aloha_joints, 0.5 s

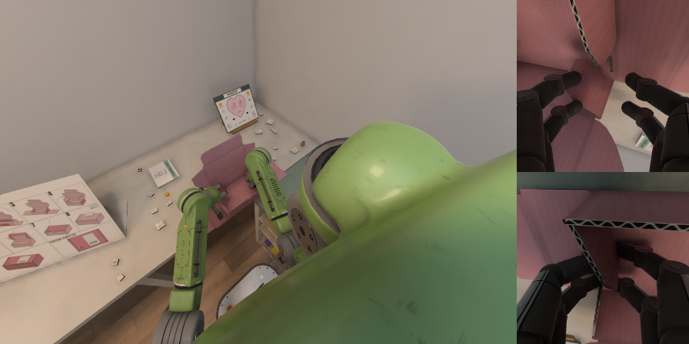R joints 20 -34 60 80 31 -110 -75, 437 -345 25, 24 -16 -96, 2 99 -16, 0, tips 19 5 140, 18 21 146, -18 6 143, -18 -8 144. L joints -41 -9 39 83 28 -95 -25, 476 -137 62, 42 -34 -84, 15 94 -31, 45, tips 18 31 147, 18 -31 147, -18 -32 147, -18 30 146. Torso joints 742. Base. Head -41 54. Camera 85 -48 738, 44 -38 -81, -66 -75 0
[-0.707, -0.164, 0.676, 1.441, 0.488, -1.654, -0.441, 0.36, 0.018, 0.031, 0.147, 0.018, -0.031, 0.147, -0.018, -0.032, 0.147, -0.018, 0.030, 0.146, 0.346, -0.590, 1.046, 1.404, 0.550, -1.919, -1.302, 0.00, 0.019, 0.005, 0.140, 0.018, 0.021, 0.146, -0.018, 0.006, 0.143, -0.018, -0.008, 0.144, 0.742, 0.000, 0.000, 0.000, -0.721, 0.951]

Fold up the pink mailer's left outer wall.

[-0.506, -0.439, 0.815, 1.668, 0.866, -1.902, -0.452, 0.36, 0.018, 0.031, 0.146, 0.018, -0.030, 0.147, -0.018, -0.032, 0.147, -0.018, 0.030, 0.146, 0.343, -0.593, 1.032, 1.408, 0.532, -1.898, -1.309, 0.00, 0.018, 0.013, 0.135, 0.018, 0.017, 0.147, -0.018, -0.002, 0.139, -0.018, 0.002, 0.139, 0.739, 0.000, 0.000, 0.000, -0.721, 0.951]
